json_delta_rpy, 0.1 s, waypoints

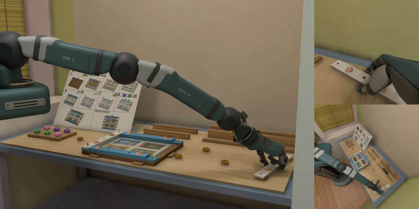R 742 -451 824, 51 17 -85, 32 -95 0, 22, tips 16 20 124, 16 71 126, 6 43 74. Base. Camera -268 -1136 1259, 60 78 -19, 79 -61 -1

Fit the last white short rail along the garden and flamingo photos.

{"arm": {"position": {"x": 0.0, "y": 0.2, "z": 0.1}, "grip": 0.04, "thumb": {"thumb_x": -0.1, "thumb_y": 6.2, "thumb_z": 0.0}, "index": {"index_x": -0.3, "index_y": -7.4, "index_z": 0.1}, "middle": {"middle_x": 0.0, "middle_y": 0.0, "middle_z": 0.1}}, "base": {"forward": 0.1, "left": 0.0, "turn_left": 0.0}}
